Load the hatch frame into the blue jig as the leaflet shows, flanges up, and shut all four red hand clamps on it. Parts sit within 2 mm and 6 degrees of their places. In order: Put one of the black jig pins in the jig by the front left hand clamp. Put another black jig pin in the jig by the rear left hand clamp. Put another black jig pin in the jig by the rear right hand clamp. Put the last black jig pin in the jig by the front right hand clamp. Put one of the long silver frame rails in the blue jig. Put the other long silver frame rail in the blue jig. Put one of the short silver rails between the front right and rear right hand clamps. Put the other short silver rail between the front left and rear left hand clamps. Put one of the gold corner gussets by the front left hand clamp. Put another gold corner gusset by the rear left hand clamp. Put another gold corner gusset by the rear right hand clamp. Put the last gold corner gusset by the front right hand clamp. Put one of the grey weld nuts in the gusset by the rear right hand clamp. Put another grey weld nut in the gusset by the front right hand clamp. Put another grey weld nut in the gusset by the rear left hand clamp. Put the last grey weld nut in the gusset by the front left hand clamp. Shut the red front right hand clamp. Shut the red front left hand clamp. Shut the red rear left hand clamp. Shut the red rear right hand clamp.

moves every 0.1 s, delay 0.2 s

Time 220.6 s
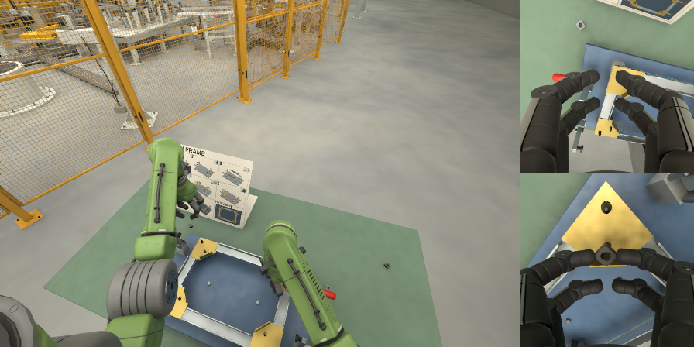C544 R513679314500600500544500410019t518482631i518516631m482512629r482487629e547631246 L440647357500600500599500489017t518517646i518483646m482484646r482517646e448604283

R500505499
R501505499
R500505499
R500505499
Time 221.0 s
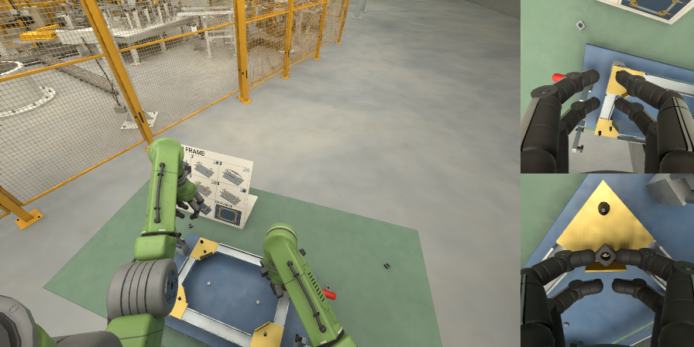C544 R513681313500600500544500410019t518482631i518516631m482512629r482487629e547632245 L440647357500600500599500489017t518517646i518483646m482484646r482517646e448604283

R500505499
R501505499
R501503499
R501502499
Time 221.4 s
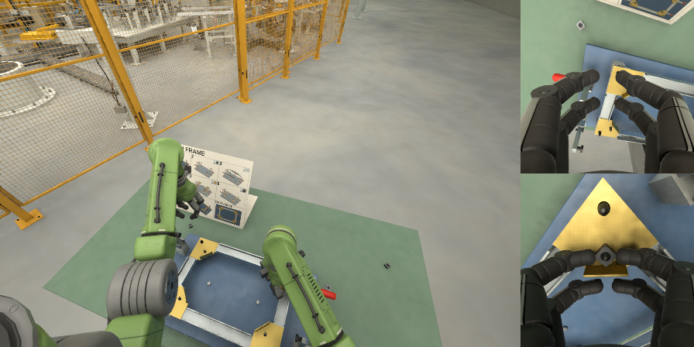C544 R513684313500600500544500410019t518482631i518516631m482512629r482487629e547632245 L440647357500600500599500489017t518517646i518483646m482484646r482517646e448604283

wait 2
Ri500497499
Rt500501500i500499500
Rt500499500i500501500m500501500r500499500
Rt500498500m500502500r500498500
Rt500498500i500502500m500503500r500497500
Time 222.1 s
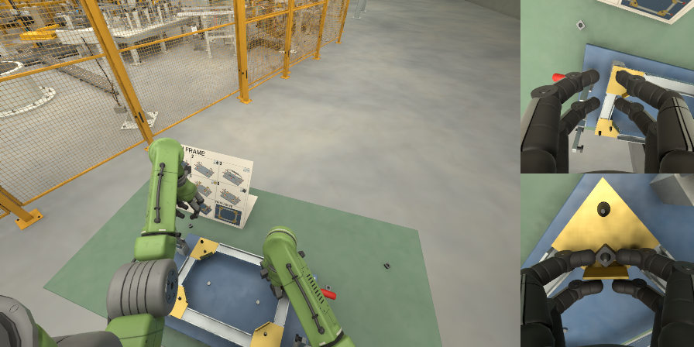C544 R513684313500600501544500410018t518482630i518516630m482512629r482487629e548633245 L440647357500600500599500489017t518517646i518483646m482484646r482517646e448604283

Rt500497500i500503500m500503500r500497500
Rt500494501i500506500m500507500r500493500
R500500499i500507501m500507501r500494501
Ri500506501r500495501
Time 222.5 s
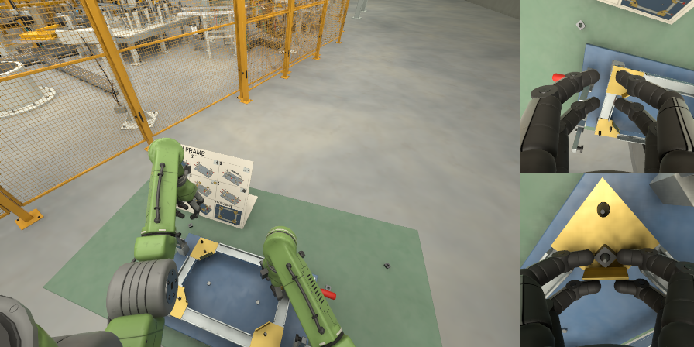C544 R513685313500600500544500410023t518479630i518518630m482516629r482484629e548633245 L440647357500600500599500489017t518517646i518483646m482484646r482517646e448604283

Ri500504501r500497501
Ri500503501
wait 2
Ri500501501
Rt500500501
R501499499
R501493499i500500501
R502484501500502500500i500500501e498499504 Le500499501
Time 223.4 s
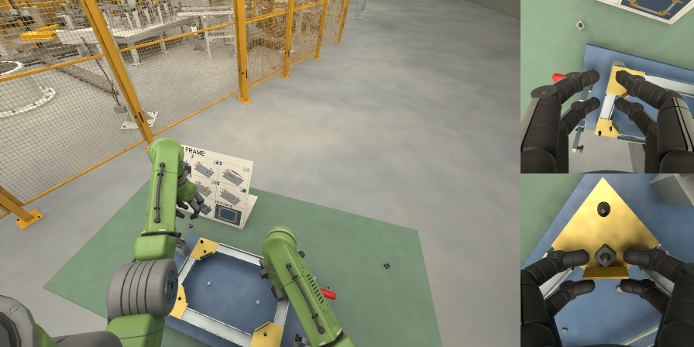C544 R513684313500600500544500410033t518475631i518524630m482522630r482478630e548633245 L440647357500600500599500489017t518517646i518483646m482484646r482517646e448604283

R505473510500507500500t500502500i500499500
R512467519500514500500i500498499
R524468530500522500500t500502499
R535475536500528500500
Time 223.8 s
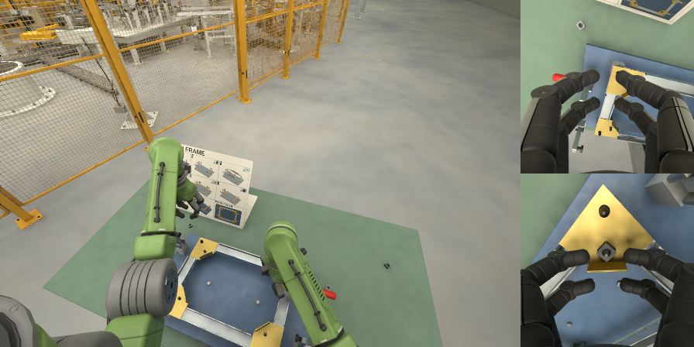C544 R513680314500600500542500409033t518475631i518524631m482522630r482478630e547631246 L440647357500600500599500489017t518517646i518483646m482484646r482517646e448604283

R545486536500533500500
R552495531500536500500
R557502523500539499500
R558504515500540499500
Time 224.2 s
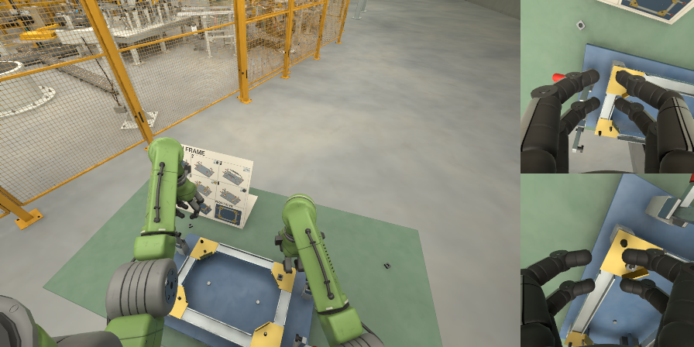C544 R527668328499600500504500400029t518477630i518523630m482522630r482478630e546625256 L440647357500600500599500489017t518517646i518483646m482484646r482517646e448604283

R558506506501541499500
R558507501501542499500
R558509497500542499500
R558509496500542499500
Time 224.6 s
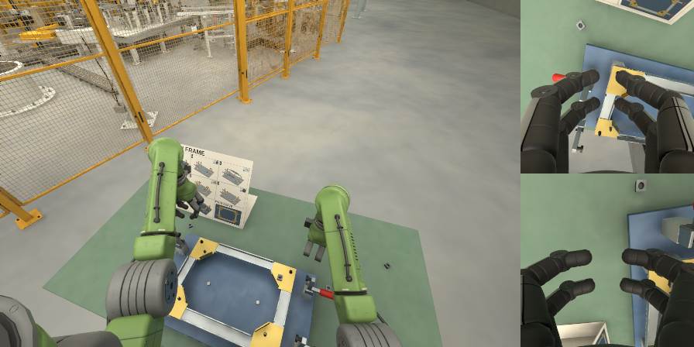C544 R550669336499600500450499413029t518478630i518523630m482522630r482478630e550623260 L440647356500600500599500489017t518517646i518483646m482484646r482517646e448604282

R558511496500541499500
R559512496501541499500
R560513497501539499500
R560515498500538499500
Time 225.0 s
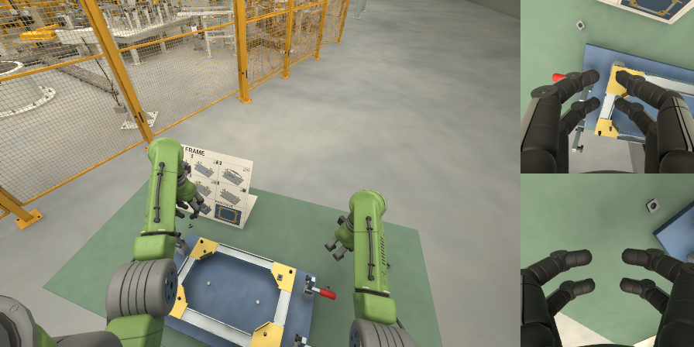C544 R574673335499600499410499456029t518478630i518523630m482522630r482478630e556623261 L440647357500600500599500489017t518517646i518483646m482484646r482517646e448604282

R560517500500536499500
R560520501500533499500
R555522502500526498500
R548523502501520498500
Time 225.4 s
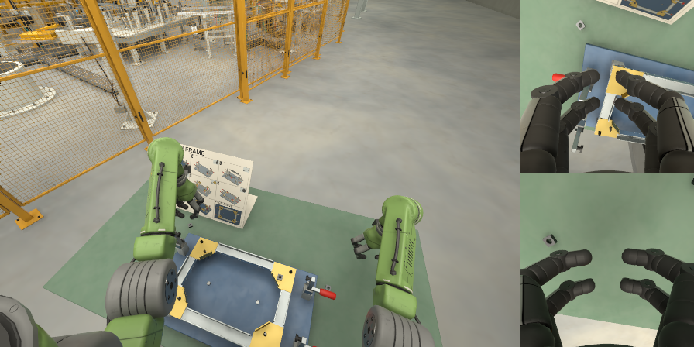C544 R598680335499600500400499509029t518478630i518523630m482522630r482478630e564622266 L440647357500600500599500489017t518517646i518483646m482484646r482517646e448604282

R536524502501511498500
R525524501
R513520500
R505514499501500499500
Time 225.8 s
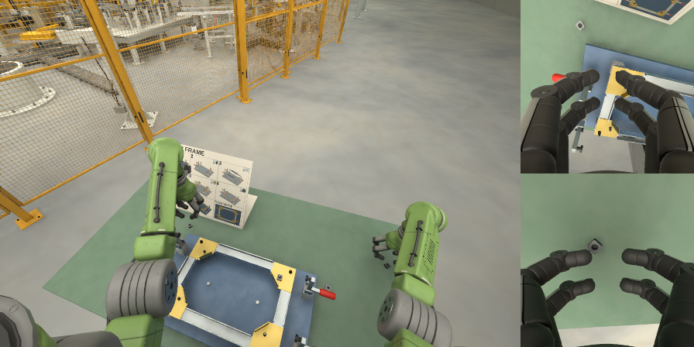C544 R618689335499600500407499538029t518478630i518523630m482522630r482478630e574622272 L440647356500600500599500489017t518517646i518483646m482484646r482517646e447604282

R501507499
R499502500
hold
hold
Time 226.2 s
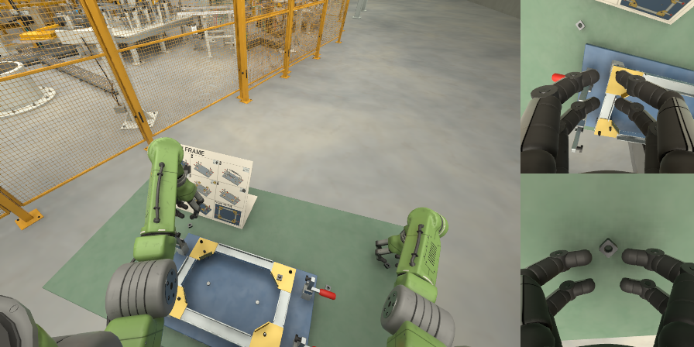C544 R622695336499600500408500538029t518478630i518523630m482522630r482478630e576623274 L440647356500600500599500489017t518517646i518483646m482484646r482517646e447604282

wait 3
R499499499
hold
hold
R499503500
R499508501500501500500
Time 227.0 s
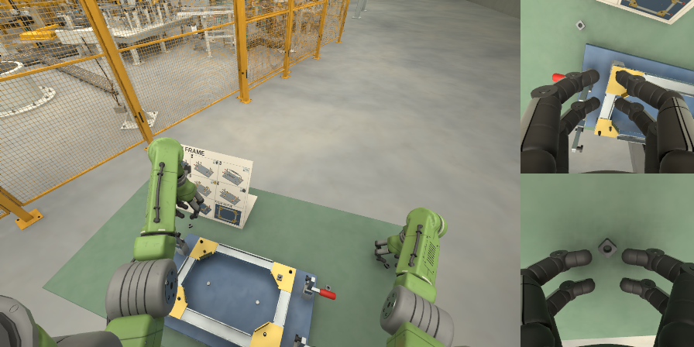C544 R622696336500600500408500538029t518478630i518523630m482522630r482478630e576623274 L440647356500600500599500489017t518517646i518483646m482484646r482517646e448604282

R499510501
R499510500
R499508499
R500506499
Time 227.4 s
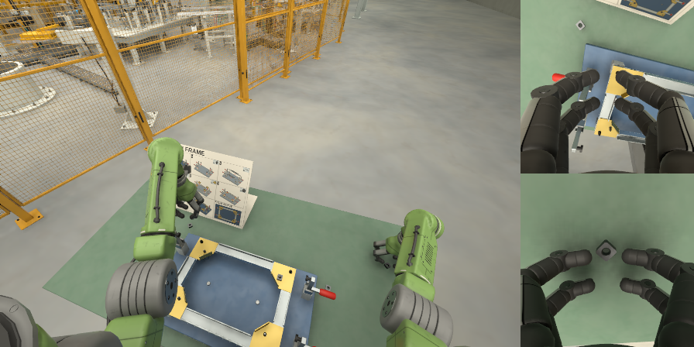C544 R621699336500600500408500539029t518478630i518523630m482522630r482478630e577624275 L440647356500600500599500489017t518517646i518483646m482484646r482517646e448604282

hold
hold
R499500499
hold
Rt500502501i500498501m500498501r500502501
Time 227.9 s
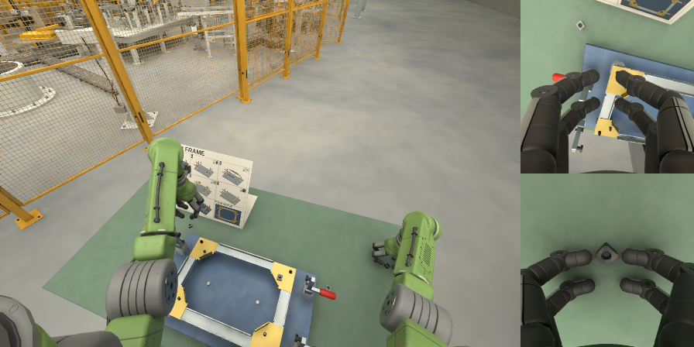C544 R622701337500600500408500539029t518478630i518522630m482522630r482478630e577624275 L440647356500600500599500489017t518517646i518483646m482484646r482517646e448604282

Rt500504500i500496500m500496500r500504500
Rt500504500i500495500m500495500r500505500
Rt500504500i500495500m500495500r500505500
Ri500496500
Rt500498500i500499500m500500501r500500501
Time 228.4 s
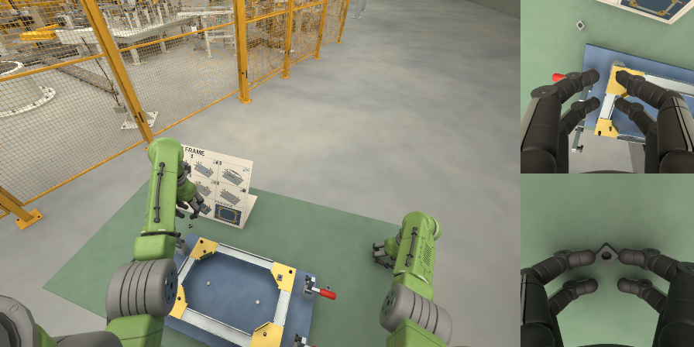C544 R622701337500600500408500539021t518481630i518518630m482518630r482482630e577624275 L440647356500600500599500489017t518517646i518483646m482484646r482517646e448604282

Rt500499499i500497499m500498499r500502499
Rt500500499
R499499498t500503499i500497499m500497499r500503499
R497492498500499500500i500497499
R492483498500497500500
R480473498500491500500i500496499m500498500r500502500
